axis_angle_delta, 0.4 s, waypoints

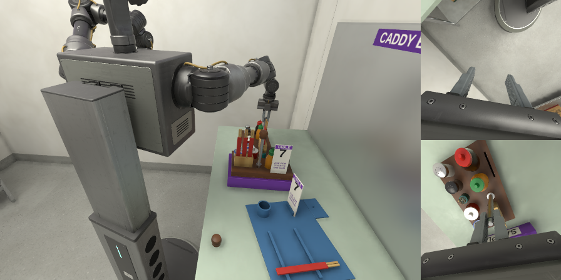R 685 -342 1003, 0 0 -100, 12 -99 0, 13. L 409 238 1220, 0 0 -100, -86 51 0, 60. Base. Camera -428 -483 1507, 78 35 -51, 41 -91 0

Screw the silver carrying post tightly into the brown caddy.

right position: 0.1 0.2 0.0; rotation: 0.00 0.00 -1.00 53.6; gripper: 0.0
left position: 0.0 0.0 0.0
base: 0.0 0.0 0.0
